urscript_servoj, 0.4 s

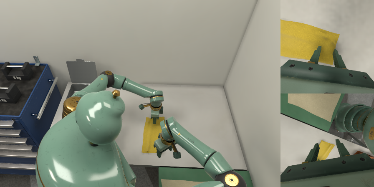R joints 108 21 -99 119 -112 93 -23, 355 -32 202, -1 5 -100, -100 -3 1, 55. L joints 77 44 -91 91 -132 89 -15, 497 249 28, 0 0 -100, 62 79 0, 39. Torso joints 326. Base. Camera 12 -391 1131, 35 58 -74, 85 -52 -1
servoj([1.8801, 0.3698, -1.7320, 2.0850, -1.9461, 1.6205, -0.3952]) # right
rq_move(128) # right
servoj([1.3418, 0.7716, -1.5934, 1.5905, -2.3033, 1.5613, -0.2685]) # left
rq_move(164) # left
set_torso([0.326])
set_base([0.000, 0.000, 0.0000])

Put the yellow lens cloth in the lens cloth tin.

servoj([1.3331, 0.7674, -1.5935, 1.5796, -2.3047, 1.5511, -0.2686]) # left
set_base([0.000, 0.000, -0.0001])
